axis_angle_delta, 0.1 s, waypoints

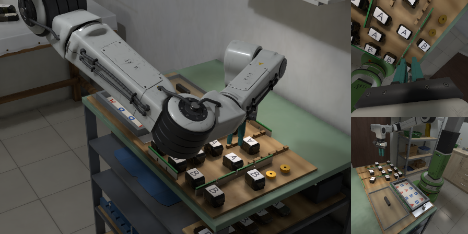R 727 -115 153, 0 0 -100, 76 -66 0, 16. Base. Camera 73 -993 871, 41 75 -52, 88 -47 1

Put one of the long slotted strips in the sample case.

position: 0.3 0.3 -2.0; rotation: 0.00 0.00 -1.00 14.4
base: 0.0 0.0 0.0
